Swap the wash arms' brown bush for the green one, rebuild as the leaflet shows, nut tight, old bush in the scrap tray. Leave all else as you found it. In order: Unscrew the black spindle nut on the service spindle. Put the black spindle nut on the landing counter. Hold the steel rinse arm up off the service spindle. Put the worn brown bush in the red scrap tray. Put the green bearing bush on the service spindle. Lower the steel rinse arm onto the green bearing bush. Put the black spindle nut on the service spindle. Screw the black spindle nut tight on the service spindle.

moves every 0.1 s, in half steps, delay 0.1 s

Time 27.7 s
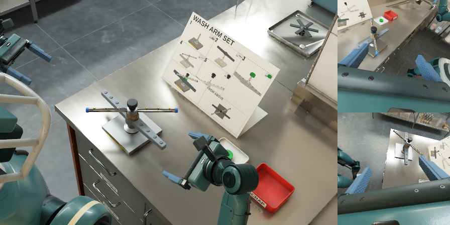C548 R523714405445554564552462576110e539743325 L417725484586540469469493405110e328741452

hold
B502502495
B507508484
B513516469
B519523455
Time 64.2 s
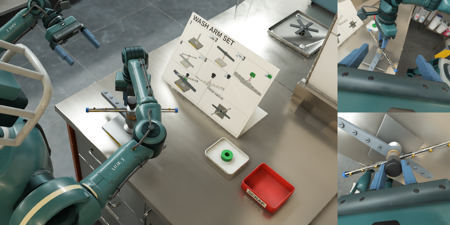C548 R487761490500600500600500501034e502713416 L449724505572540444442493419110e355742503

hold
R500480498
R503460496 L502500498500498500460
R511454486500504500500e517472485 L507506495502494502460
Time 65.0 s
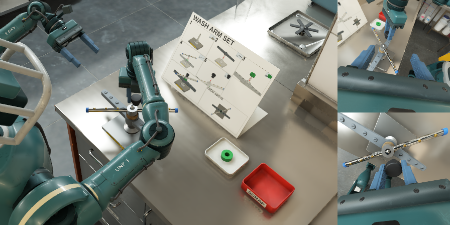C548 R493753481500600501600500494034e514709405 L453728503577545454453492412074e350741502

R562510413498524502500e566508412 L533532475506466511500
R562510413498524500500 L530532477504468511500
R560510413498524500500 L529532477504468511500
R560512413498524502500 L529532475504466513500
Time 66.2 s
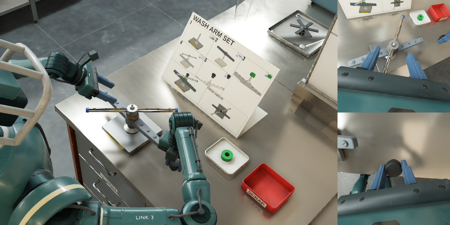C548 R525780438500600500588500452034e532724362 L475754488572567517524499403062e374751501

R500552500500502500500 L526540505
R500526500 L511522504
L504508501
hold
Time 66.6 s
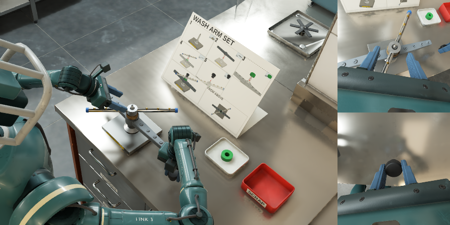C548 R525790438500600500587500451034e531727362 L480761488571568520528500404062e376754499

hold
R500506500 L510512502502500500492
R500512500 L521526506
R500516500 L530534505500502500500
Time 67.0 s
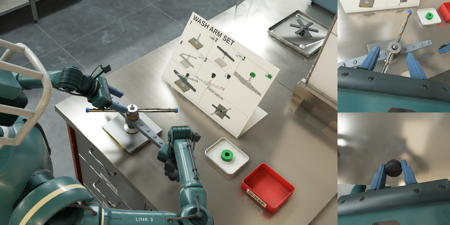C548 R525791438500600500587500451034e531728362 L481763488570568521528500404056e378755499

R500516500 L532536506
R500516500 L530534505
R500514500 L524528504
R500514500 L514516502
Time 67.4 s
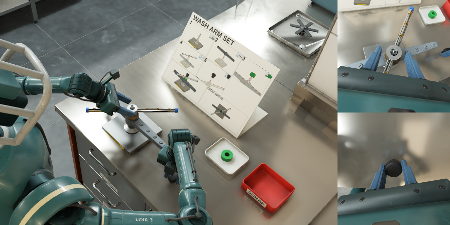C548 R525794438500600500587500451034e531729363 L488771490571568520527500404054e381758496

R498514500
R498510500 L500500500
hold
hold
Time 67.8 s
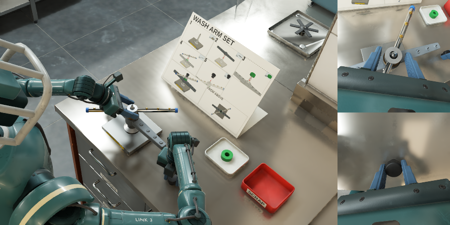C548 R525796438500600500587500451034e531730363 L489772490571568520527500404054e382758496

R500502500500500500518 L500500500500502500468
hold
L500500502500500500500
hold
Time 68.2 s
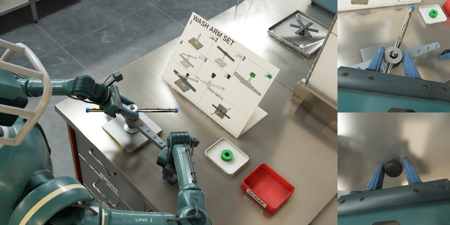C548 R525797438500600500587500451052e530730363 L489772490571568519526500403035e381758496

L500500500
hold
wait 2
R500478500500500500514 L500480500
R502454500502498498500 L500460500
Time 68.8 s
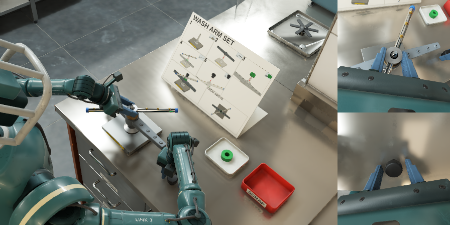C548 R525795438500600500587500451052e531729363 L489771490571568519526500404035e382757497

R502428502507496497500 L500448498
R499412504511494496500e509460481 L498446500
R496402509516492493500e510454479 L490446508500498500500
R491404519522492490500 L479452517500494500500
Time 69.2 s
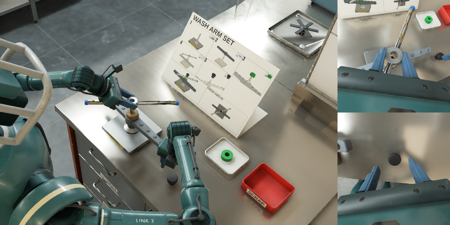C548 R525779439503600506589500454066e532724360 L489760490571568519526500404035e384754498

R473426536526490488500 L459468537500488500500
R456452553528490489500 L439482556500484500500
R441474567530490489500 L425494568498480502500
R435490572533490487500 L420496571498478502500
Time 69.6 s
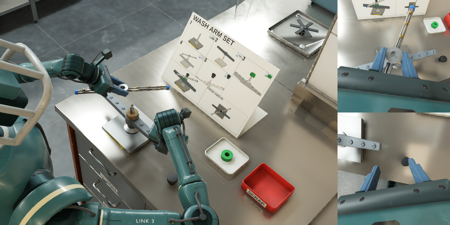C548 R516764450511595530592501462066e533719361 L476754501567569527538500407035e374749502

R432498573532490489500 L420496571500478502500
R432502575532488489500 L420496573500478502500
R430502577532488489500 L423498570500478502500
R430500575532490489500 L428498564500480502500
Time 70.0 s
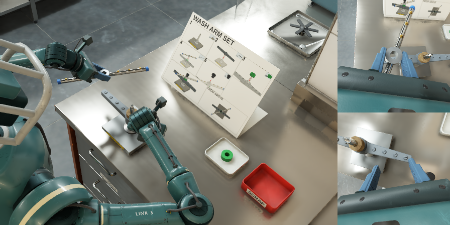C548 R503764464515585550595502469066e531723368 L461754515562569536551500414035e360745503

R432500573532490489500 L442496551500484502500
R435500568530490489500 L461498536500488500500
R450500552524492492500 L480500519
R465500536517494495500
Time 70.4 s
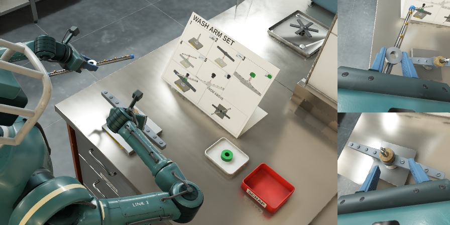C548 R488764480517570569597500476066e526729380 L450753525557570543560500420035e348740501

R482500519
hold
hold
hold
hold
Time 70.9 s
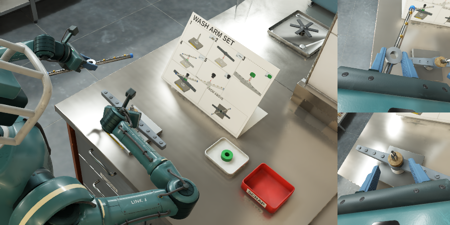C548 R485764483516566573598500478066e524732384 L450753525557570543560500420035e347739501

R504512511502500500494
R508524524
R509530532
R510530534
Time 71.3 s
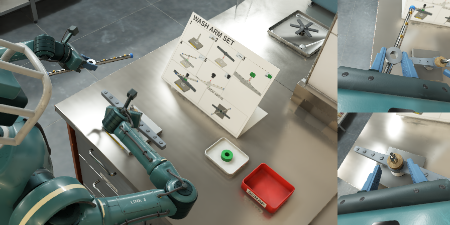C548 R486768488516565574598500478060e523734385 L450753525557570543560500420035e347739501

R509528530
R508522524
R503512515
hold
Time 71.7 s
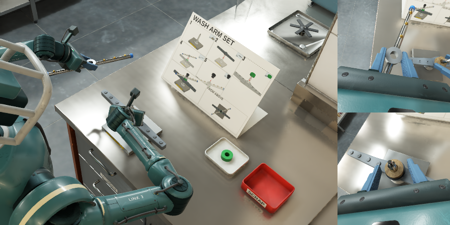C548 R488773493516566574598500478060e521735388 L450753525557570543560500420035e347739501

R500500500
R500500498500500500468
hold
R500500500
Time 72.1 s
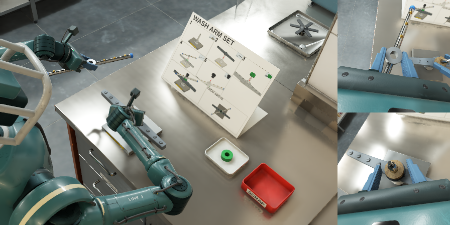C548 R488773493516565574598500478048e520736388 L450753525557570543560500420035e347739501

hold
hold
hold
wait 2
R500478500
